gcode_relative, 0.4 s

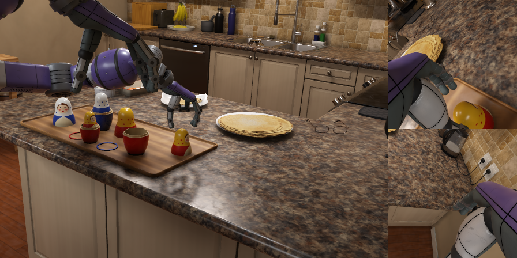R 376 -311 355, 0 0 -100, 100 0 0, 96, tips 15 -12 123, 21 106 124, 4 106 125, -13 107 122. L 680 178 103, 0 0 -100, -100 -6 0, 59, tips 15 -10 125, 23 -84 125, 6 -83 125, -10 -40 66. Base. Camera 247 -991 523, 35 88 -33, 93 -36 4

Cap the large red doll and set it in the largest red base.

T2 G91 G1 X-0.6 Y-0.4 Z-30.8 A0.0 B0.0 C0.0 S45.7
T2 M100 (thumb) 0.8 -6.0 0.0
T2 M100 (index) 0.0 6.9 0.0
T2 M100 (middle) 0.0 6.8 0.0
